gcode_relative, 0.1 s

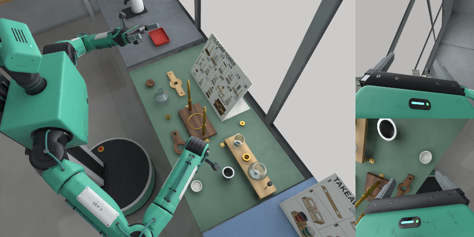R 581 -274 174, 1 0 -100, -62 -79 0, 110. L 480 262 511, 69 -54 47, -69 -68 24, 110. Base. Camera 514 -610 1215, 2 50 -87, 98 -18 -8

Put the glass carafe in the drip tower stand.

T2 G91 G1 X13.3 Y1.6 Z-24.9 A-0.6 B4.0 C4.3 S110.0
